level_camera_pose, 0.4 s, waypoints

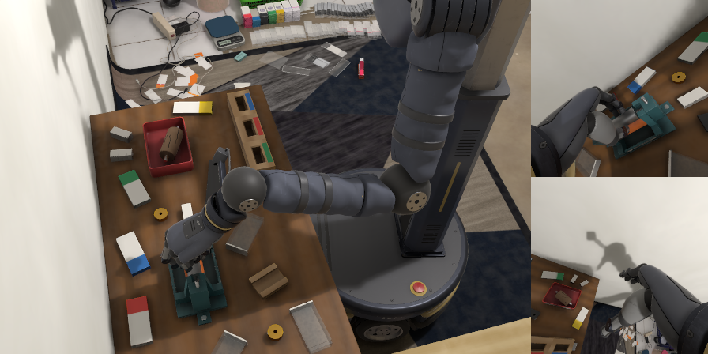R -193 626 985, 0 100 0, -100 0 -1, 96, tips 15 -12 123, 21 106 124, 4 106 125, -13 107 122, -28 104 102. L -144 956 564, 0 100 0, 97 0 25, 21, tips 16 -29 124, 24 -65 125, 7 -65 125, -10 -43 56, -22 -42 51. Camera 1029, 0 79 62, 100 1 0
R452657496500600500400500499096t500500500i500500500m500500500r500500500l500500500 L464739391500600500597500525021t500500500i500500500m500500500r500500500l500500500

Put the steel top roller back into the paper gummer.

R452656496 L464740391500600500597500525006t502484495i499508498m499508497
